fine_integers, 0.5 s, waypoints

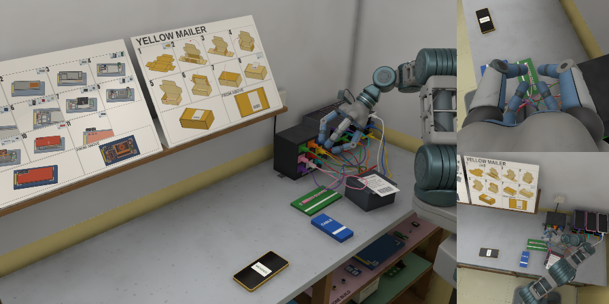R 20 -544 197, 65 -23 -72, -72 -49 -49, 33, tips 0 -26 157, 26 0 157, 0 26 157, -25 0 157. Base. Camera 1098 218 854, -57 -67 -47, -76 66 -1
2004,-54384,19717,-23408,14840,-10846,3259,0,-2596,15720,2574,0,15698,0,2564,15700,-2540,0,15742,0,0,0

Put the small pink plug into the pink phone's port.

6687,-54493,7649,-24525,11072,-10086,3313,0,-2600,15717,2582,0,15694,0,2554,15704,-2531,0,15746,-2,-1,0
